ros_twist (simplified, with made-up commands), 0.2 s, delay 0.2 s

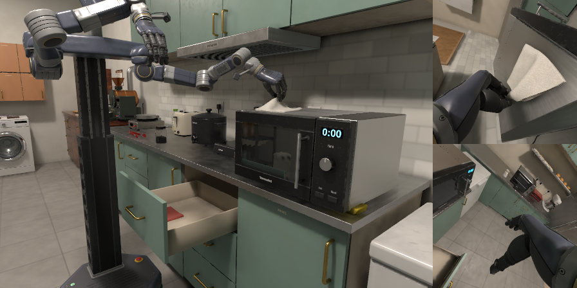R 538 61 1362, 0 0 -100, 100 0 0, 96, tips 15 -12 123, 21 106 124, 4 106 125, -13 107 122, -28 104 102. L 626 579 1240, 5 55 -84, -99 -6 -10, 2, tips 15 -35 126, 21 -52 126, 3 -51 127, -12 -47 122, -27 -49 109. Camera 1411 -347 1271, -78 59 -19, 60 80 0

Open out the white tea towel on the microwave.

right_twist: {linear: {x: 0.000, y: 0.000, z: 0.000}, angular: {x: 0.00, y: 0.00, z: 0.00}}
right_gripper: {position: 0.096}
right_thumb: {thumb_x: 0.000, thumb_y: 0.000, thumb_z: 0.000}
right_index: {index_x: 0.000, index_y: 0.000, index_z: 0.000}
right_middle: {middle_x: 0.000, middle_y: 0.000, middle_z: 0.000}
right_ring: {ring_x: 0.000, ring_y: 0.000, ring_z: 0.000}
right_little: {little_x: 0.000, little_y: 0.000, little_z: 0.000}
left_twist: {linear: {x: -0.005, y: -0.020, z: 0.060}, angular: {x: -0.03, y: -0.03, z: 0.04}}
left_gripper: {position: 0.000}
left_thumb: {thumb_x: 0.000, thumb_y: 0.000, thumb_z: 0.000}
left_index: {index_x: 0.000, index_y: 0.000, index_z: 0.000}
left_middle: {middle_x: 0.000, middle_y: 0.000, middle_z: 0.000}
left_ring: {ring_x: 0.000, ring_y: 0.000, ring_z: 0.000}
left_little: {little_x: 0.000, little_y: 0.000, little_z: 0.000}
